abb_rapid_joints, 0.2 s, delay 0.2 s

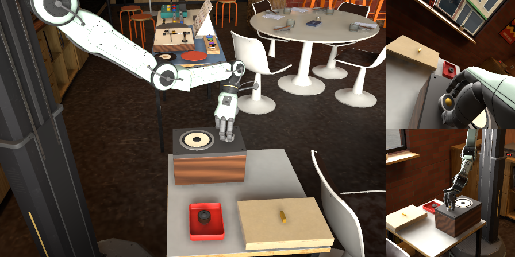R joints -46 41 44 -23 -115 140, 519 332 187, 0 0 -100, -13 -99 0, 46, tips 16 22 148, 32 87 150, 8 86 149, -14 52 67. Torso joints 812. Base. Camera 635 -794 942, -19 82 -54, 98 22 -2
MoveAbsJ [-46.3,40.8,44.3,-22.8,-114.7,139.8], vmax, fine, tool0;
g_MoveTo 45.6;
Set_thumb [15.6,21.7,148.2];
Set_index [31.7,87.0,149.6];
Set_middle [7.9,85.8,149.3];
Set_ring [-14.2,52.2,67.4];
Set_torso [811.8];
Set_base [0.0,0.0,0.0];

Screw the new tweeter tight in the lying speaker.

MoveAbsJ [-48.2,30.3,67.5,-34.7,-113.8,109.8], vmax, fine, tool0;
g_MoveTo 49.3;
Set_thumb [18.3,21.5,148.1];
Set_index [30.7,89.7,149.6];
Set_middle [7.9,89.0,149.3];
Set_ring [-14.2,50.9,73.9];
Set_base [-0.1,0.0,0.0];
